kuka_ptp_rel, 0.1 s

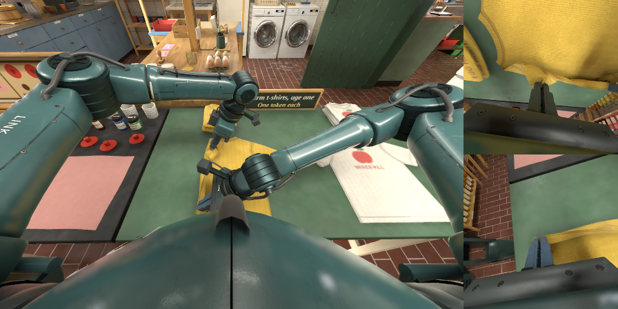R joints 88 23 -111 129 -124 37 29, 271 78 45, 0 64 -77, 100 0 -1, 3. L joints 95 7 -103 80 90 -103 -24, 466 60 86, -2 42 -91, -99 8 6, 4. Torso joints 353. Base. Head 0 50. Camera 106 0 457, 64 0 -77, 0 -100 0

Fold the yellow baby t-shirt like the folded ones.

R: PTP_REL {A1 -0.61, A2 0.77, A3 -0.25, A4 0.04, A5 -0.89, A6 -0.86, A7 -0.34}
R: GRIP(0.0)
L: PTP_REL {A1 0.32, A2 -1.54, A3 -1.48, A4 -0.92, A5 0.48, A6 0.63, A7 -0.99}
L: GRIP(5.3)
